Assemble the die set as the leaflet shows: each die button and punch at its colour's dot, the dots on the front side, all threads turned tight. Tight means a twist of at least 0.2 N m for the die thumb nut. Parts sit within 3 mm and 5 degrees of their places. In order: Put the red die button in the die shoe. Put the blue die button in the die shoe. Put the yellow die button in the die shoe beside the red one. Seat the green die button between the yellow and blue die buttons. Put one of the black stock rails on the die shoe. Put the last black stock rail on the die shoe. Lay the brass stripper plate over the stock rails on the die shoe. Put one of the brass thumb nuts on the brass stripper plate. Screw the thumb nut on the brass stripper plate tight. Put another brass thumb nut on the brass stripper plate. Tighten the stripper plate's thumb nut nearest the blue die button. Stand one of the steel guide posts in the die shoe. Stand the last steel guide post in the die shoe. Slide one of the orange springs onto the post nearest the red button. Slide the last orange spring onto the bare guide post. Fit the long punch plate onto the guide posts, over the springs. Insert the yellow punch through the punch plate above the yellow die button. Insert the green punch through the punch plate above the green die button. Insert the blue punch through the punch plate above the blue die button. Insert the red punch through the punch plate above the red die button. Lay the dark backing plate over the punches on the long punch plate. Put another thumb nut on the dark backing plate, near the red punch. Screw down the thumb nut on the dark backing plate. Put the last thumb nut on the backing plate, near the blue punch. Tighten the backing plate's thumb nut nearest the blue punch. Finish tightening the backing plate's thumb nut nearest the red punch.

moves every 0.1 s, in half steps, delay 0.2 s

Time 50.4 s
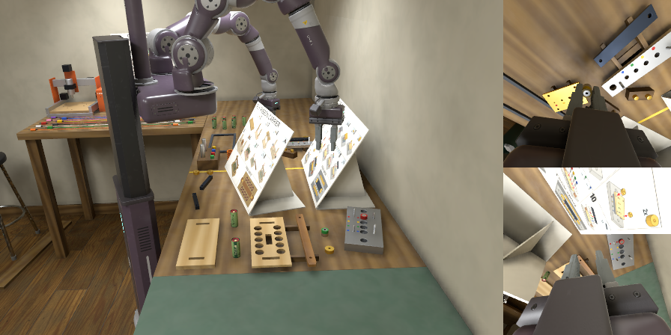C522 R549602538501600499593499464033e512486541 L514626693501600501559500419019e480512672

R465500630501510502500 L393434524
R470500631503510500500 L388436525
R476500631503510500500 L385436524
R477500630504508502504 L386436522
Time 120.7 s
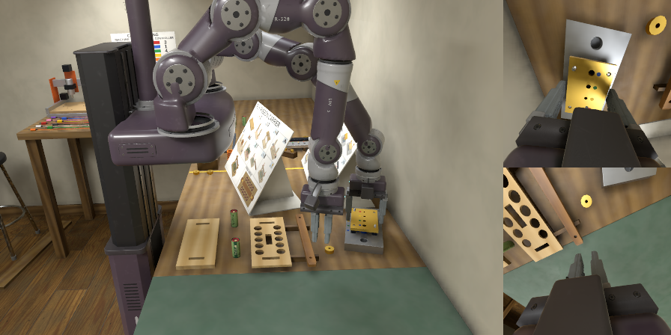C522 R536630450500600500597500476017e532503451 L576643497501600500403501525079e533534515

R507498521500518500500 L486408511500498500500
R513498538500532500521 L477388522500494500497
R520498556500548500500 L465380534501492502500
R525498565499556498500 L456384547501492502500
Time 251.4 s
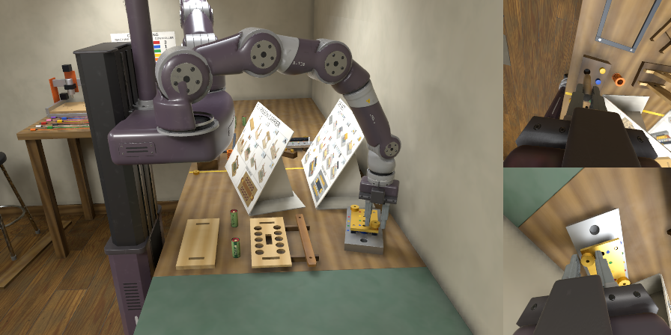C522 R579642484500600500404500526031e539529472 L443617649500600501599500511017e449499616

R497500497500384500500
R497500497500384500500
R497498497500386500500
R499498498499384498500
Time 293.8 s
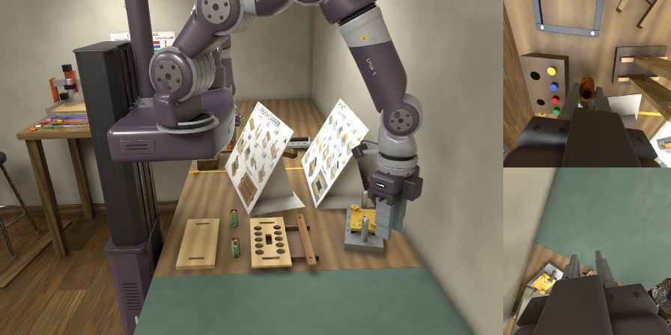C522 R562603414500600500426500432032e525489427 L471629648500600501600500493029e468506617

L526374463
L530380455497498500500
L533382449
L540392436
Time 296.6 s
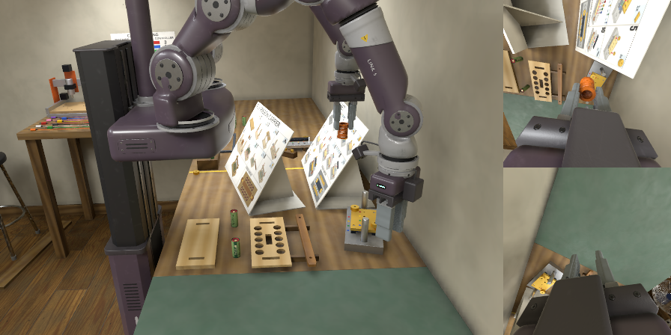C522 R562603413500600500426500432032e525488427 L565584522499600501600501500029e519478532

L541612487
L528602493
L516586494
L509560498
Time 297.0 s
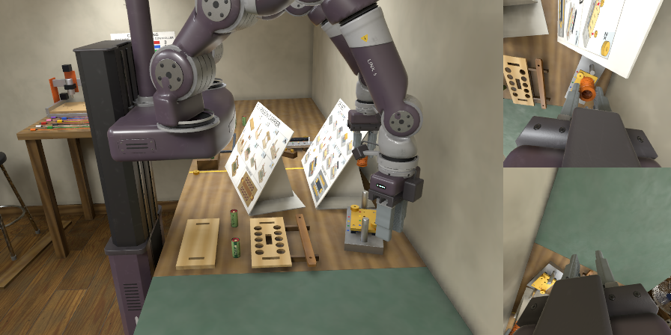C522 R562603413500600500426501432032e525488427 L579608517499600500600501500029e533503528

L504542499
L501524502
L498514501500498500500
L500506503
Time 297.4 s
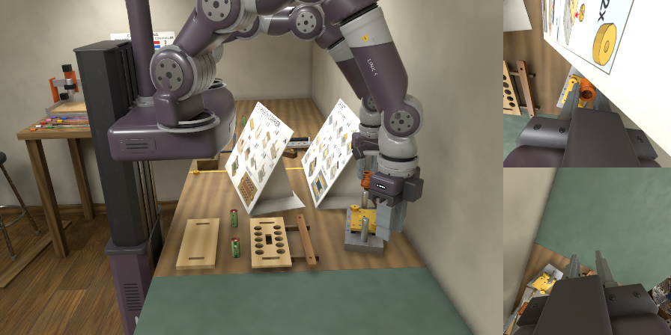C522 R562603413500600501426501432032e525488427 L581620516500600500600500500029e535511527

hold
hold
hold
hold
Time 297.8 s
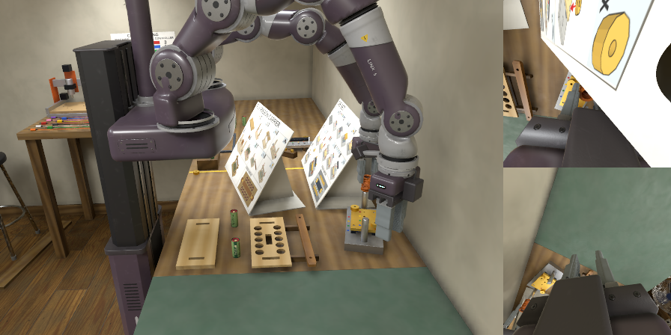C522 R562603413500600501426500432032e525488427 L581622516500600500600500501029e536514527

hold
L495498504
L497498505
hold
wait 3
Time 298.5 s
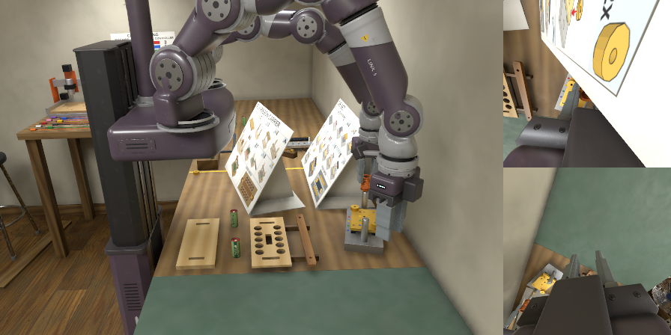C522 R562603413500600501426500432032e525488427 L581622517500600500600500501029e536513527

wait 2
L497500500
L496502498499500498500
L496506498
L497508500499500498500
L497510503
L497508503
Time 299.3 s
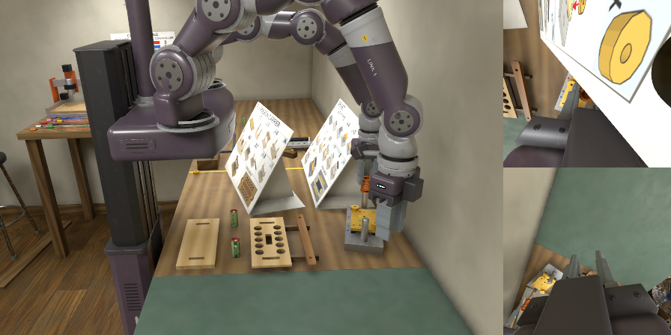C522 R562603413500600501426501432032e525488427 L581624516501600500600499501029e536515527

L498508501
L498508501
hold
hold
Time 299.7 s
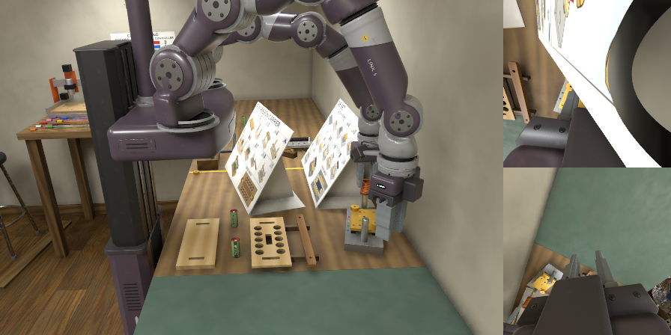C522 R562603413500600501426500432032e525488427 L581626516501600500600499501029e536516527

hold
hold
L497518503
L497542503
L498554501
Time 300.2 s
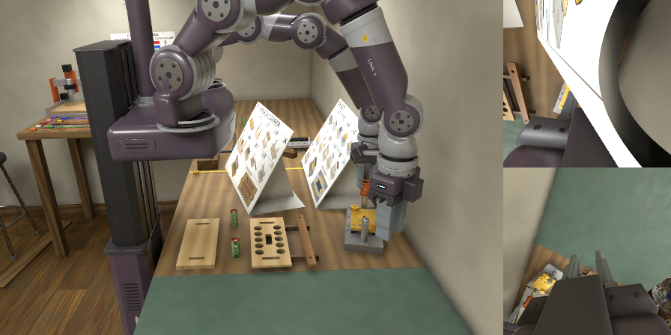C522 R562603413500600501426501432032e525488427 L581626516501600500600499501029e536517527

L498554501
L497540503
L497524503
L498510501
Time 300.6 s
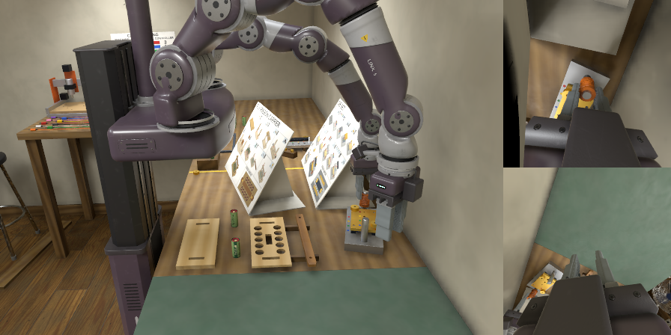C522 R562603413500600501426500432032e525488427 L581638516500600500600500501029e537528527

L496506501500500500510
L496502501500500500506
hold
hold
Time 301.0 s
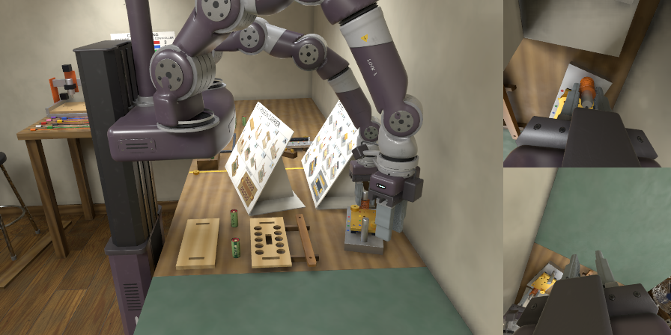C522 R562603413500600501426501432032e525488427 L581641516500600500600500501038e537530527

L500494503
L498476501
L497450503
L496418501
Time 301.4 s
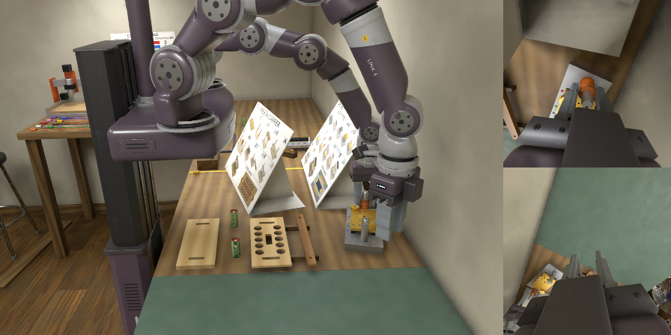C522 R562603413500600501426500432032e525488427 L581639516501600500600499501035e537528527

L492394499
L485378497
L478372495
L475370495
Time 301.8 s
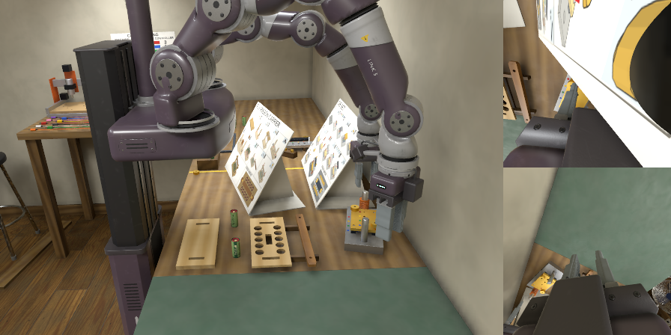C522 R562603413500600501426500432032e525488427 L580622516502600499600498501035e535515527

L475372495
L478386495
L481406495
L485428497501500504500
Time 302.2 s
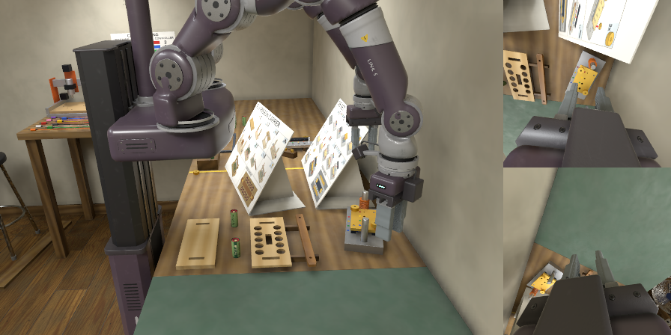C522 R562603413500600501426500432032e525488427 L575592514502600499600498501035e525488528

L489452499
L494476502
L497490503
hold
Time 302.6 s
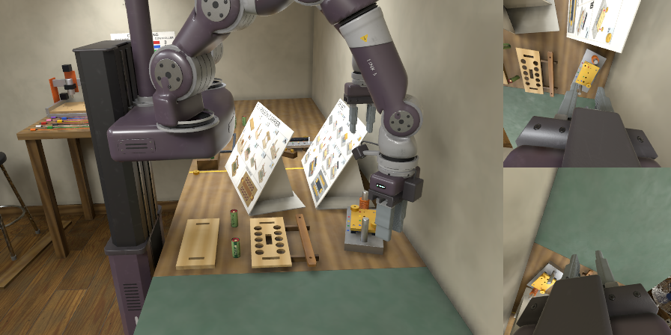C522 R562603413500600501426500432032e525488427 L573581514500600500600500501035e521481528

hold
hold
B500504500
B499511500
B499519500
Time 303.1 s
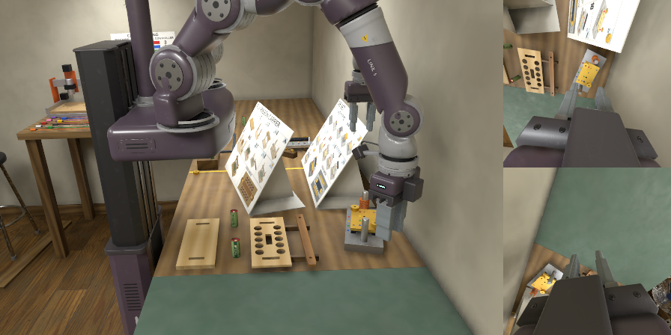C522 R562603413500600501426501432032e525488428 L573581514500600500600500501035e521481529

B498526500
B498534500
B497541500
B497547499
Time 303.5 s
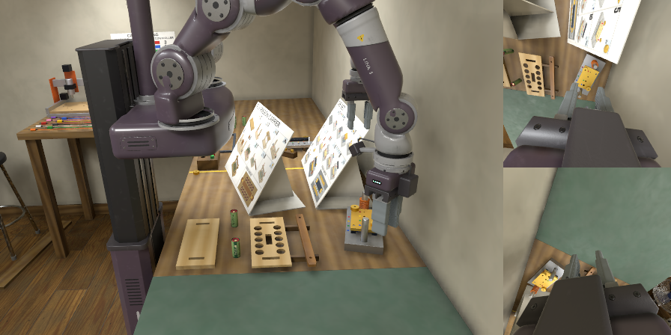C522 R561603422500600501426501432032e524488439 L572581522500600500600500501035e520481540

B497553499
B497557500
B496562500
B496566500
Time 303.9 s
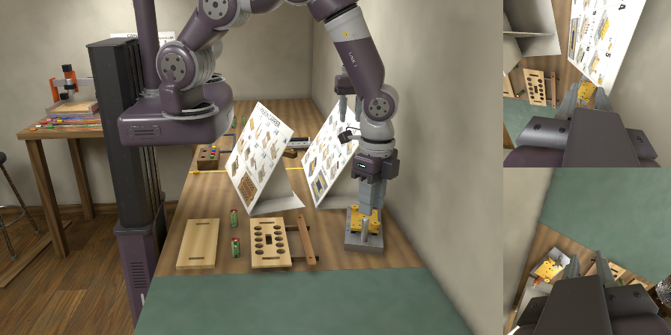C522 R559603443500600501426501432032e522488461 L570581543500600500600500501035e518481562

L497498503 B496569499
B495571499
B495573500
B495572500
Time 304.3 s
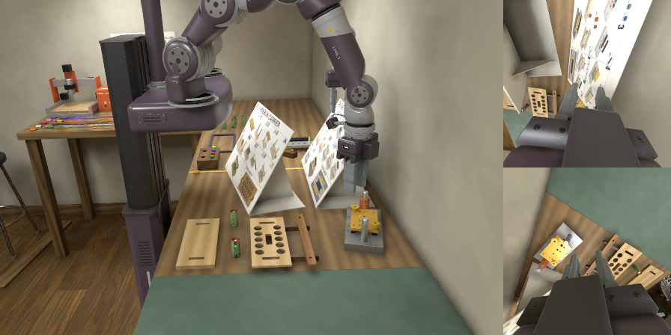C522 R557603472500600501426500432032e519488490 L568581572500600500600500500035e515481591

B496571500
B496571499
B496568499
B496566500
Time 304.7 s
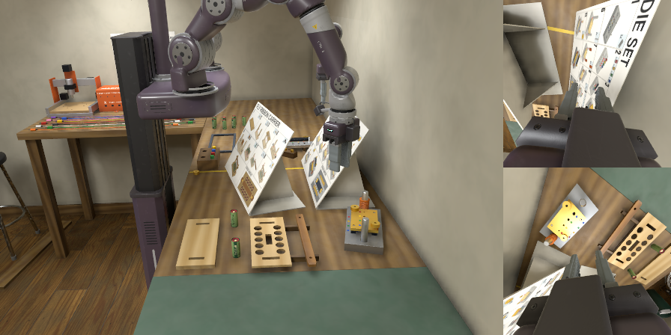C522 R554603503500600500426500433032e517488520 L565581603500600500600500500035e513481621

B496561500
B496557500
B496551500
B497546500
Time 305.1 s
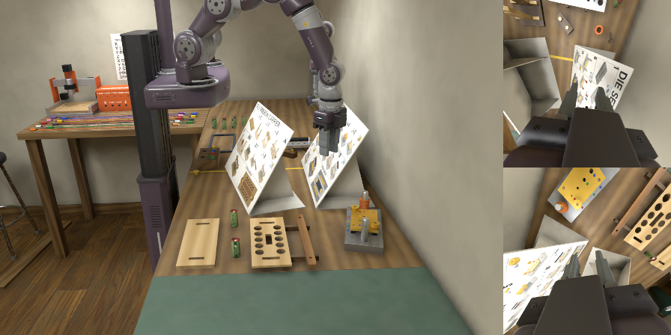C522 R552603530500600500426500433032e515488547 L563581630500600500600500500035e511481648

B498539499
B498532500
B498525500
B499517500
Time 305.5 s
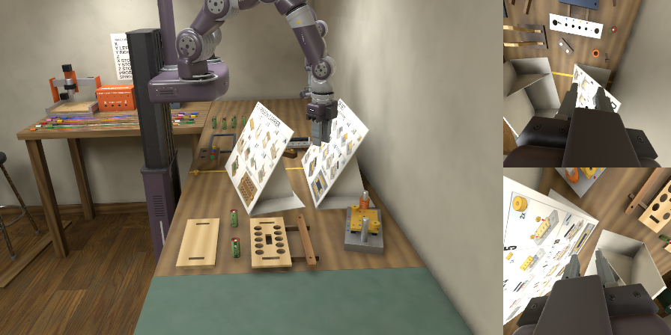C522 R550603549500600500426500433032e513488564 L561581649500600500600500500035e509481665

B500509500
hold
hold
hold
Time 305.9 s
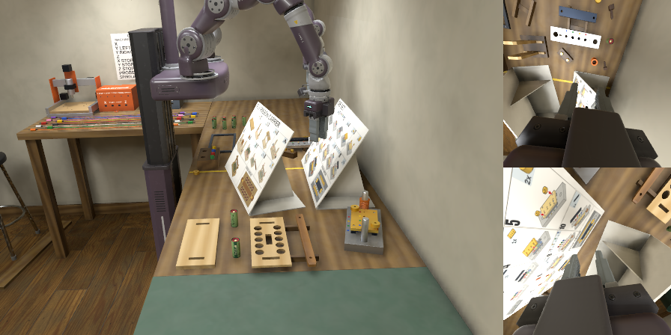C522 R550603555500600500426500433032e513488569 L561581656500600500600500500035e509481670

hold
hold
hold
L500508518500514500503
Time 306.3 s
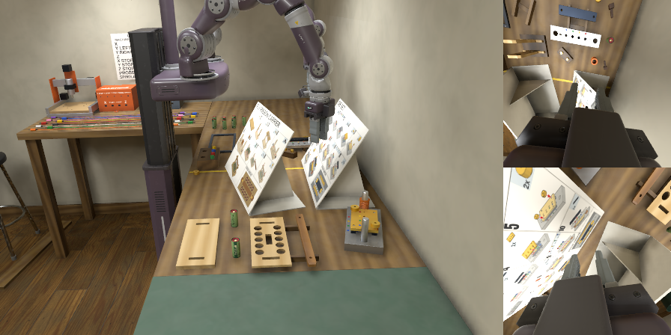C522 R550603554500600501426501433032e513488569 L561581654500600500600500500035e509481670

L504520533500530500511
L510536544500548500500
L513546547500562500506
L515554534499572498500
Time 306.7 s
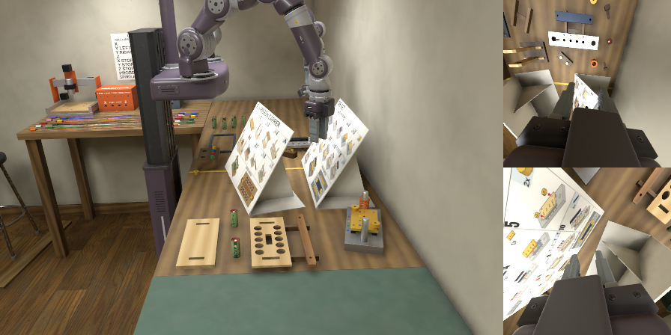C522 R550603554500600501426501433032e513488569 L562584659500600500599500485046e512483672

L514556514499576498500
L514556486499578498500
L514558463502574499500
L512570454502562499500
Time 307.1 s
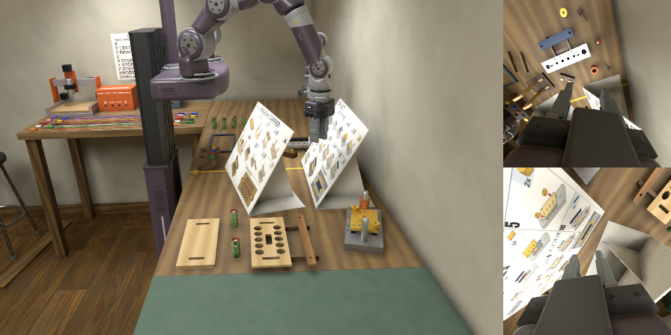C522 R550603555500600500426500433032e513488569 L566596664500600500577500437052e517493673

L508584460499544498500
L502602475499524498500
L498612491499510498500
L496604498
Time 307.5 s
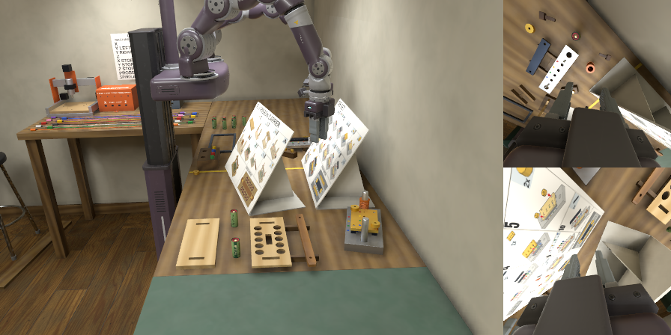C522 R550603554500600501426501433032e513488569 L569613655499600500546500411052e522509667

L496584501
L496560501
L497540500
L498522501
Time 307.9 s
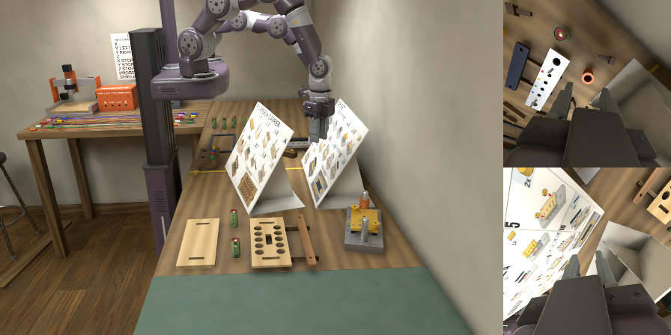C522 R550603555500600500426500433032e513488569 L568634655499600500543501410052e525525666

L498512501
hold
hold
L498498501
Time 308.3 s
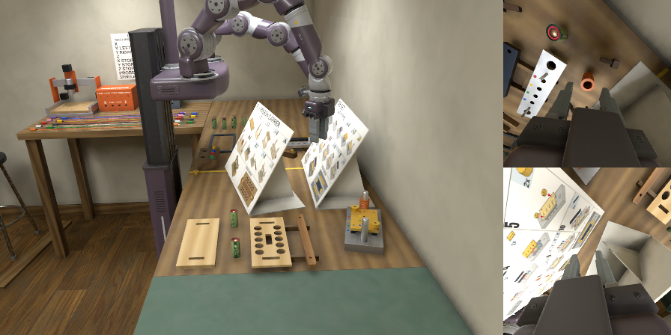C522 R550603554500600501426501433032e513488569 L568639655500600500544500410052e525529666

hold
L498500501500500500494
L501512502
L501526502499498498500
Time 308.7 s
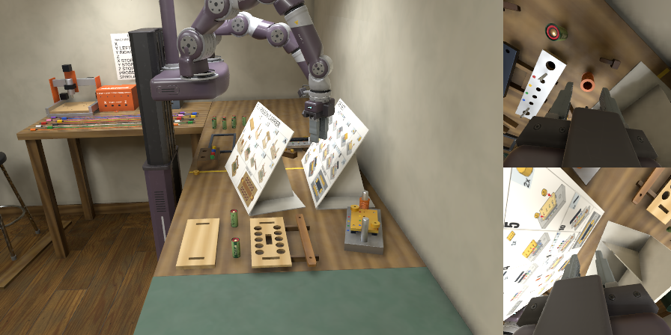C522 R550603554500600501426501433032e513488569 L569639655500600500544500410046e525529666

L500532503
L498528501
L497518503
L498510501
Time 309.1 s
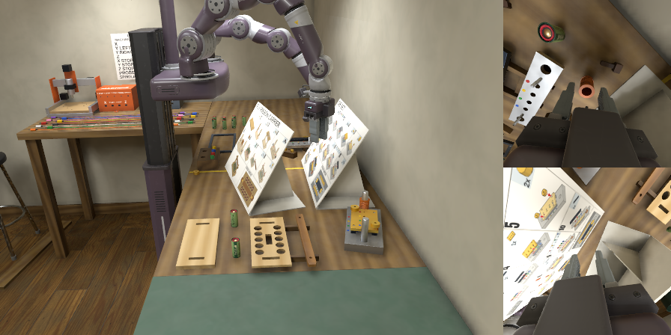C522 R550603554500600501426500433032e513488569 L569645655500600500545500411046e525536667

L498504501
L498502501502500499472
hold
hold
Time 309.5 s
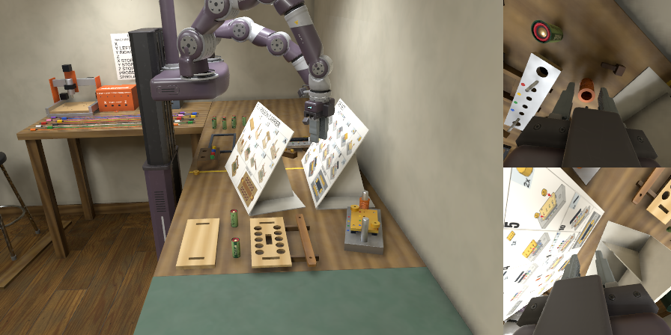C522 R550603554500600501426501433032e513488569 L569647655500600500545500411046e525537666

L497498503
R498498504500498500500
R497498515500486500500
R495498532500472500506
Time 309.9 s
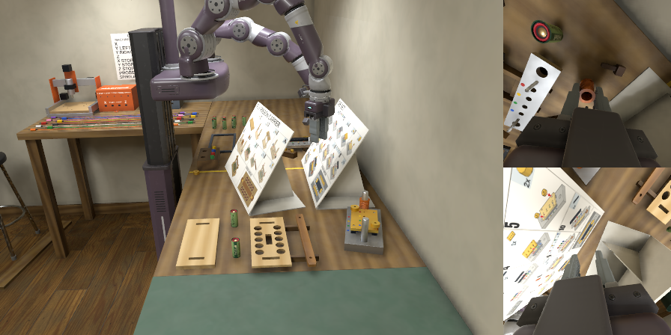C522 R550603555500600501426500432032e513488569 L569647655501600500545500411029e525537666

R495500553499454498500
R493502568499438498506 L497494503
R494502578500428500500 L497476503
R495500582500424500506 L498454501
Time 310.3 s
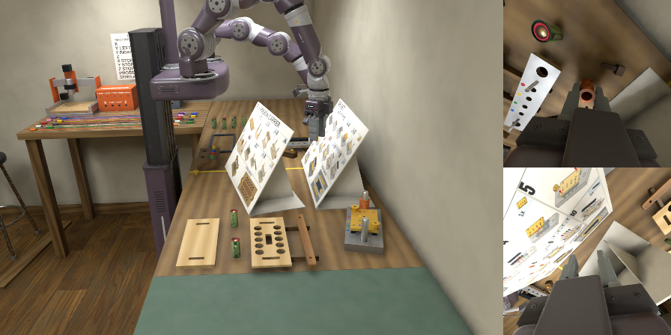C522 R549604564500600500452500412044e513487575 L569647655500600500545500411029e525537666

R493502583500422500500 L498424501
R493502583500422500506 L497398500
R493502583500422500500 L498382501
R493502583502422499506 L495380504500500503500
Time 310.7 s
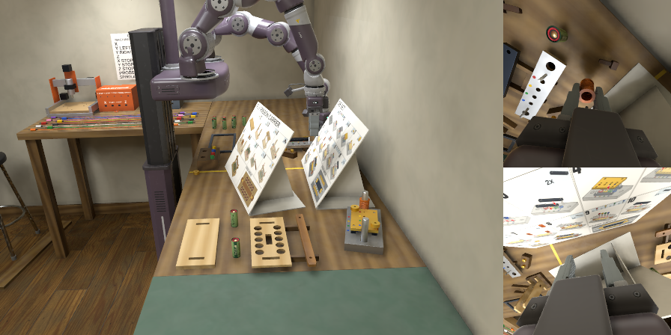C522 R549605582500600500508500400055e515486586 L569632655502600500545499411029e524522666

R493502583502422499500 L495392509
R493502583500424500506 L491414520
R493502583500424500500 L482444544
R495502585501422502504 L471470568
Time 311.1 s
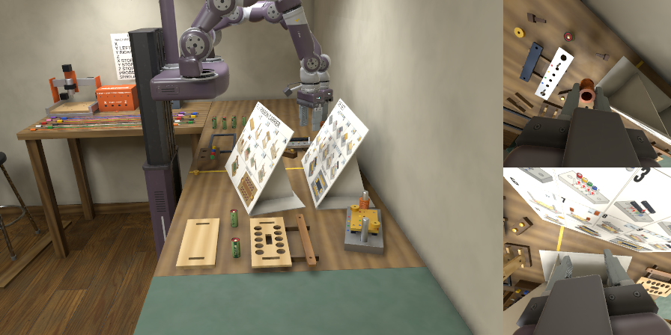C522 R548606599500600499561499421067e515487598 L568610657501600500545499410029e521503669

R495502585503422500500 L458490594
R493502583502422499500 L452500612
R493502583502422499500 L450504619
R495502585500422500500 L449506620
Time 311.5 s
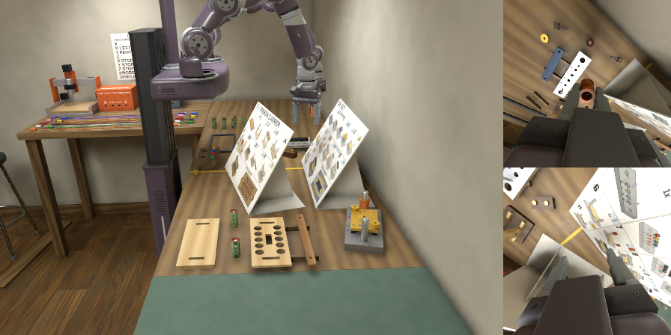C522 R547606617500600500595500468071e514488609 L561607675501600499545499410029e518495680

R495506582500424500500 L447506619
R495512579502424499500 L447508619
R495526579503422500500 L449508617
R496538581503422500500 L449506617
